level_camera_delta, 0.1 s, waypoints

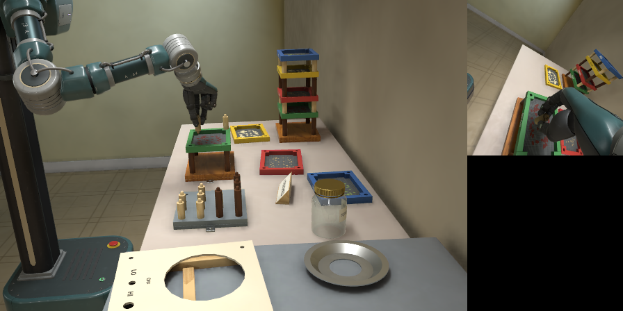R -113 325 1222, 0 100 0, 32 0 95, 6, tips 15 37 124, 24 58 126, 6 58 125, -10 42 56, -22 42 51. Base. Camera 469, -1 33 94, 100 4 0

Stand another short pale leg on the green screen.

R480496570500483500494t504522491i497487495m499489495r501499500l501499500 B500500501
